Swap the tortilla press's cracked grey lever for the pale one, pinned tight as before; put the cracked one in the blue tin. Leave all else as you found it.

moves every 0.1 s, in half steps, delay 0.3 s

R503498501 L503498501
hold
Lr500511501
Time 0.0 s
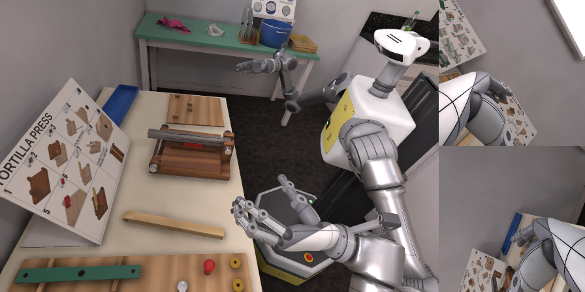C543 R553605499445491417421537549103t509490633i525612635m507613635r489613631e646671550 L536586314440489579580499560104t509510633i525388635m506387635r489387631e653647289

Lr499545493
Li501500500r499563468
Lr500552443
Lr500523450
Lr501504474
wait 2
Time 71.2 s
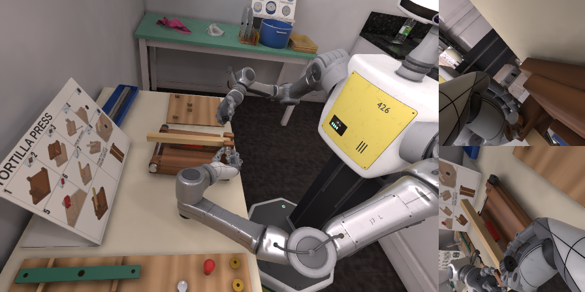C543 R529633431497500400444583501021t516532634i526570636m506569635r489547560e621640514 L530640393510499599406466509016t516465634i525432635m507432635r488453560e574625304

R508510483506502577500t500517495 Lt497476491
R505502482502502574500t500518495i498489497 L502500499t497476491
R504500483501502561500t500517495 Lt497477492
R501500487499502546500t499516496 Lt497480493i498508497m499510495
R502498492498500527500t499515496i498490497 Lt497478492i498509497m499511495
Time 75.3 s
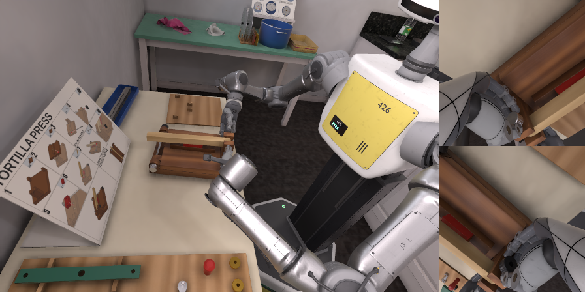C543 R531639420502507400501600507021t515531634i526569635m507569634r489547560e598643509 L530639393505509599506401509016t516465634i525433635m507433635r488453560e587624282

R499502498498498416500t500512497i499493498m500496499e452476502 L506500498502500574500t496478492i499509497m500511496
R499502498496498438500t500503499i500498499m500499499 L506500498503498553500t496478492
R499502498498500463500t500499500i500501500m500500499 L504500500502498532500t496479493
R501500497500500496500m500500499 L502500499502500503500t496480493i498508497m499510496
R502498499499500524500t500499500m500500499 L500498500500500478500t496483495i498506498m499508497
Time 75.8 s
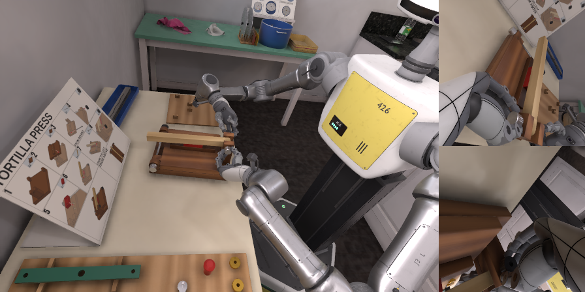C543 R530639420509501400586551508022t515531634i526569636m507570635r489547560e577636508 L531639392497509600583444508016t516465634i526433635m507432635r488453560e605634275

R502496499500500552500i500501500m500501500 L500498500500500452500t495487496i499504499m500507497
R502496499502500574500t500497500i500503500m500503500 L500498500499500432500t495485495i499505498
R504494500503502598500t499494500i500507500m500506501r500498503 L500498500496500412500t496483494i499506498m500508496
R506494501506502613500t499495500r500497507 L497498499498500400500t496481494i498508498m499509496
R507492500507500619500i500503500r500497507 L497498499496500393500t497477491i498509497m499511495
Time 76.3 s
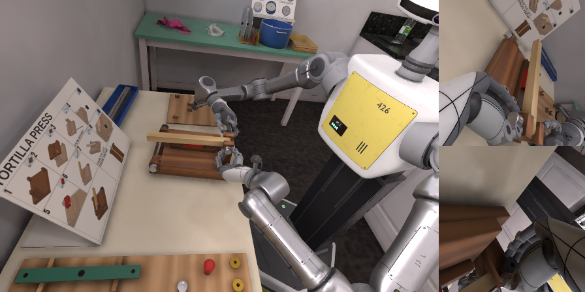C543 R530640420509501400581558508026t515529634i526571636m507572634r489547560e578636509 L531639392497508600578437508017t516466634i526433635m507432635r488453560e603633275

R507492500506500622500m500501500r500499506 L499500498497502391500t497475491i498510497m499512495
R507494500506500622500r500500504e624532497 L499500498497502391500t497475491
R507496500505498620500m500499500 L499502498498502392500t497475491m500512495
R508498497502498618500t500501500 L500502500497502395500t497476491
R503502501498498615500t500502500i500497500m501501500r500500501 L500502500498502400500t497477491
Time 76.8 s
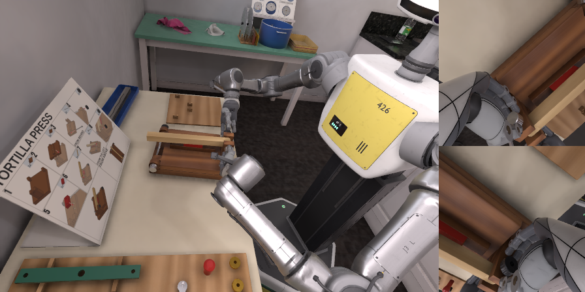C543 R530639420502511401495599510037t514524634i526577636m507578635r489543568e596635517 L530639392504509600500400509016t516465634i525433635m506433635r488453560e586623282

R504504500496498602500t501505500i500494500m500496500 L500502500498500411500t497477492
R506504501496500586500t501505500i500494500m500495500e598540419 L500502500499500425500t496478492i499509497m500511496
R504504500498502563500t501505500i500494500m500495500 L503500501499500443500t496478492
R503504501496504543500t501504500m500496500 L503500501500500462500t496479492
R502500499498504511500t500503499i499496499m500499499 L502500499499500491500t496480493i498508497
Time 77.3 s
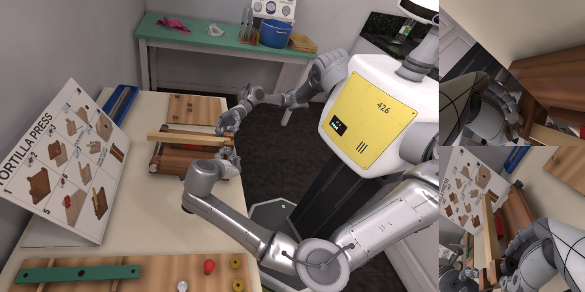C543 R531639420495509401412546509032t514526634i526574636m507575635r489544571e631645507 L530639392510502599422439509016t516465634i525433635m507432635r488453560e575622297

R502500499497502481500t501513496i499492497m500495497r500500498 L502498499501500516500t496480493m499510495
R502498499496500453500t502522493i498488496m500491496r500500497 L503498501500500540500t496483494i498506498m499509496
R500498500497500433500t502525492i498487496m500489496r500500497e426454588 L503498501500500559500t495486495i499505498m500507497
R499496498499498413500t502524492i498486496r500500497 L503496498502500577500t496484495i499507498m500508497
R497496499499500394500t502524491m499489496r500500497 L503496498503500593500t496479493i498509497m500510496
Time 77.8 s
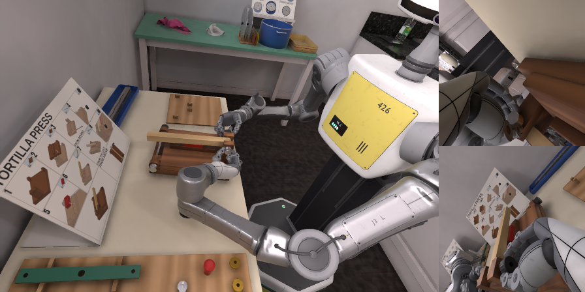C543 R531639420492506401404527510022t515531634i526569635m507570634r489544570e636647503 L530640393510500599411455509016t516465634i526433635m507432635r488453560e574623300

R496498500500500384500t502524492r500500497 L503496498501500602500t497476491i498510497m499512495e536502441
R497498499499498380500t502522493i497487496m499490497r500500497 L503496498501500606500t497475491
R497500499501498379500t501521493i497489496m500492497r500501497 L503498498503500605500t497475491
R497498499500496377500t501518495i498490497m500493498r500501497 L505498497503500605500t497476491i498510497m500512495
R497500499498496378500t501516495i499491497m500494498 L506498498501500606500t497475491
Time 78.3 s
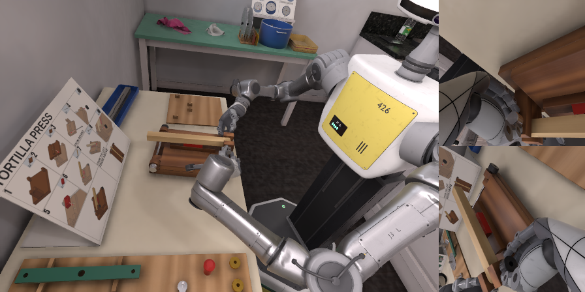C543 R531639420498508400460591508021t515532634i526568635m506569634r489544565e605634519 L530639393507507599470405509016t516465634i526433634m506433635r488453560e582622285

R497500499496498379500t501515496i499492498m500495498r500501498e407500467 L506498498501500606500t497475491
R499500498498498390500t500514496 L506500498502500596500t497475491
R499500498497498407500t500512497i499494498m500496498r500501499 L506500498502500582500t497476491
R500500500498498430500t500505499i499497499m500498499 L504500500504498562500t496477491m500511495
R500500500498498452500t500499500i500499500m500499500r500499501 L503500498504498543500t496478492
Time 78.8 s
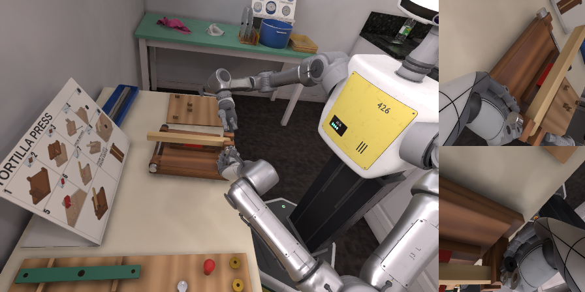C543 R530639420506505400554584507021t515531634i526569635m506569635r489545562e582630517 L530639393500510599553416508016t516465634i525433635m506433635r488453560e595628276

R500500500498500471500i500500499m499500500 L503500498501498523500t496478492
Ri500500499m500501500 L502500499t496481493i499508497m500510496
Rt500499500i500501500 L502500499501500502500t495485495i499506498m500508497
Rt500498500i500502501m500501500 L502500499t495486495
Rt499494499i500507500m500505499r500500501 Lt495484495
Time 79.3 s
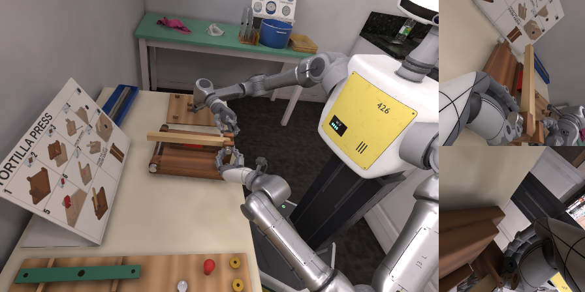C543 R530640420508500400591540508025t515529634i526570636m506571635r489545561e575632511 L531639392495508600588453508016t516465634i525433635m506433635r488453560e606635275

Rt499495500i499506500m500506500r500499505 Lt495483495
Rt500497500m501504500r500499506 Lt495483495i499507498
Rr500499506 L502498499501500497500t495483494
R503498498500500512500r500500505 L502498499501500490500t495483494
R503498498500500526500 L502498499500500478500t495484494
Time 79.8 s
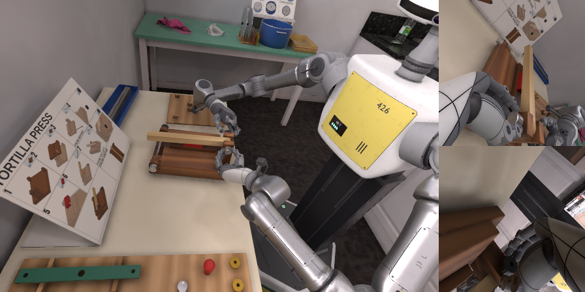C543 R530640420508500400592539507035t514525633i526576635m506576635r489544563e575632511 L531639392495508600588454508017t516465634i526433635m506432635r488453560e606635275

R502496499502500548500 L502498499499500458500t495483494
R502496499502500570500 L500498500497500440500t495482494m500509496
R504494500503500590500 L500498500498500418500t496479493i498508498m500510496
R506494501505500608500e560492531 L499498498497500402500t496476491i498510497m500511495
R506494501507500619500 L499498498497502395500t497475491m500512495
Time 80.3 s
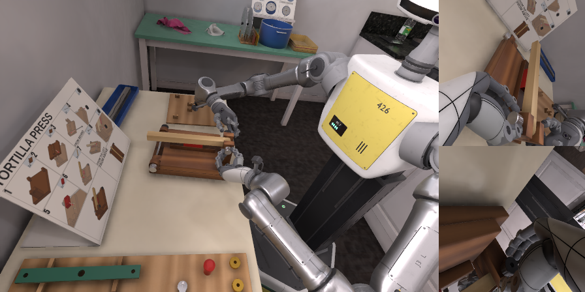C543 R530640420508502400579561508037t514524634i525577636m507577635r489544571e577630514 L531639392497508600576435508017t516466634i526433635m506432635r488453560e601632275

R507494500506500622500 L497500499496502393500t497475491
R509494499505500620500 L497500499496502393500t496475491
R507494500505500620500 L500500500498502392500t496476491m499511495
R506496498503500619500 L500502500499500394500t496477492i498509497m499511496
R504498500499498617500i500498499m501500500e650556445 L500502500498500397500t496478492i498508497m499510496
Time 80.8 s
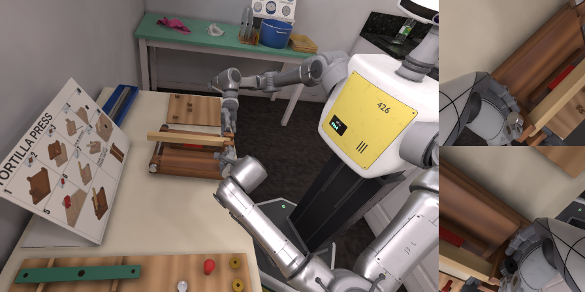C543 R531639420502511401490599511037t514524634i525577636m507577635r489544571e599631521 L530639392505509600497400509016t516466634i526433635m507433635r488453560e584622283

R504502500497498604500t500503501i500495500m500497501 L497502499497502410500t496479492
R504504500497500585500t501506500i500495500m500495500 L500502500498502426500t496479492
R504504500498502568500t501504500i500496500m500495500 L503502501500500441500t496478492i498509497m500511495
R501504502497504552500t501505500i500496500m500495500 L503500501500500455500t496477492i498511497m500512495
Rm500499500 L503500501499500477500t496476491
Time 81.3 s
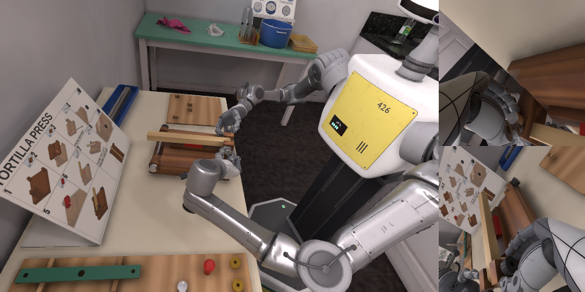C543 R531639420495510401415551509034t514524634i525575635m507576635r489544571e627640512 L530639392510503599424435510016t516465634i526433635m506433635r488453560e575621296

R502500499497502495500t500499500i500499500m500499500 L503498501500500504500t496476491i498511496
R503498498497500469500t500508498i499496499m500495498r500500499e464466559 L502498499501500531500t496479493i498509497m500511496
R503498498497498447500t502518494i499492497m500490496r500500497e443458570 L502498499501500549500t494485495i499506498m500508497
R501498497498498430500t502519494 L503496498501500561500t494485495
R499498498498500411500t501518494i499491497m499490496r500500497 L503496498502500577500t495484495
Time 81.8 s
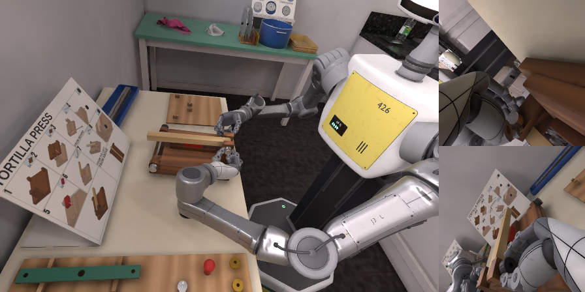C543 R531639420491506401403523510026t515529634i526570636m507571636r489544571e636644506 L530640392511500599410458510016t516465634i525433635m506433635r488453560e574623301

R497496499500500396500t502521493i498489497m499489496r500500497 L503496498503500590500t495480493i499508497m500510496e529500446
R496496500501500386500t502524492i498488496m499488495r500500497 L503496498502500600500t496477491i498510496m500511495
R496498500500498381500t502524492r500500497 L503498498502500603500t496477491i498510497
R497500499499498380500t502524492r500501497 L505498497501500606500t496476491m500512495
R497498499498498378500t502524492i498489497r500501497e377474489 L505498497502498608500t496475491
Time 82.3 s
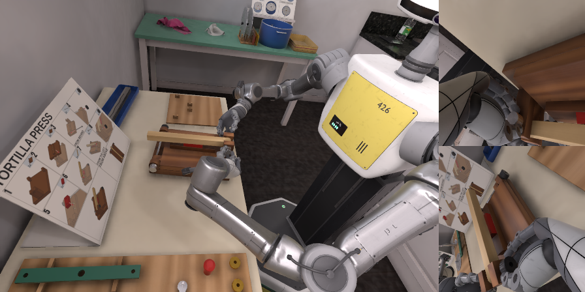C543 R531639420496508400437577508022t515531633i526569635m507569635r489544567e617635519 L530639393509505599448415509016t516466634i526433635m506433635r488453560e578621291

R497500499498498378500t502524492r500501497 L506498498503498605500t496475491
R497500499497496381500t502523492i498490497m500489496r500501498 L506498498502500603500t496475491m500511495
R498500501496496393500t501522493m500490496 L506498498503500593500t496477491
R500500500497498410500t501517495i499492498m500492497r500501499 L506500498503500579500t495478492
R500500500497500433500t500507498i500497499m500496498r499500500 L506500498503498557500t495478493i498509497m500511496
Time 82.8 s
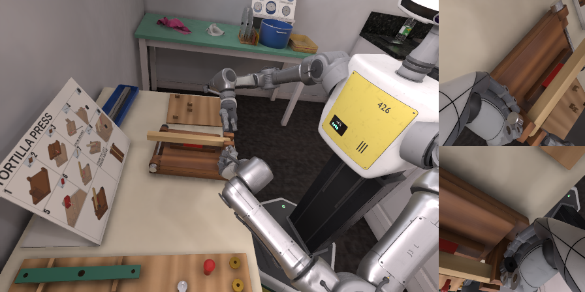C543 R530639420505506400549587508021t515531634i526569635m506569635r489545561e580626519 L530639393501510599548413508016t516465634i526433635m506433635r488453560e596627276

R500500500498500456500t500499500i500500499m500500499r500499501 L503500498503498538500t495479493
R502498499498500489500i499500500r500499501 L502500499501500509500t495479493m500510496
R502498499498500520500t500499500i499500500m500500499 L502500499501500483500t495481493i499509497
R502496499500500548500i500501500 L500498500501500457500t494487496i499505498m500507497
R502496499502500570500t500498500i500502500m500502500 L500498500500500436500t495489496m500506497e456476509
